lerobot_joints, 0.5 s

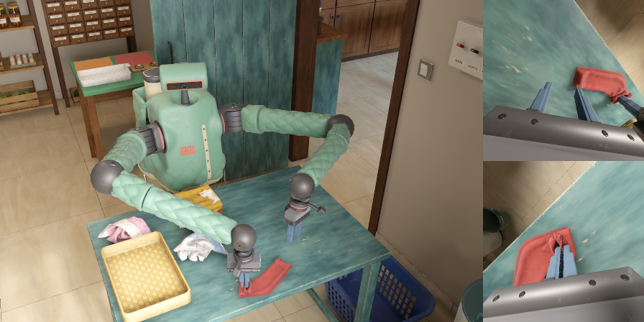R joints 113 30 -121 83 -68 73 76, 905 -164 29, 1 1 -100, -52 -86 -2, 4. L joints 102 34 -94 93 100 -82 -97, 849 75 98, 7 -16 -98, 41 -90 17, 44. Torso joints 449. Base. Camera 1937 -736 1282, -74 40 -54, 48 87 -1
{"right_j1.pos": 112.9, "right_j2.pos": 29.9, "right_j3.pos": -121.3, "right_j4.pos": 83.4, "right_j5.pos": -67.5, "right_j6.pos": 72.8, "right_j7.pos": 75.9, "right_grip.pos": 4, "left_j1.pos": 101.6, "left_j2.pos": 34.0, "left_j3.pos": -94.2, "left_j4.pos": 92.8, "left_j5.pos": 100.3, "left_j6.pos": -81.7, "left_j7.pos": -96.9, "left_grip.pos": 40, "t1.pos": 448.7, "forward.pos": 0.0, "left.pos": 0.0, "turn_left.pos": 0.0}

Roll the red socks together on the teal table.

{"right_j1.pos": 112.1, "right_j2.pos": 31.1, "right_j3.pos": -120.7, "right_j4.pos": 84.4, "right_j5.pos": -68.1, "right_j6.pos": 69.9, "right_j7.pos": 76.1, "right_grip.pos": 3, "left_j1.pos": 101.6, "left_j2.pos": 33.9, "left_j3.pos": -94.2, "left_j4.pos": 92.7, "left_j5.pos": 100.3, "left_j6.pos": -81.7, "left_j7.pos": -96.9, "left_grip.pos": 40, "t1.pos": 448.6, "forward.pos": 0.0, "left.pos": 0.1, "turn_left.pos": 0.0}
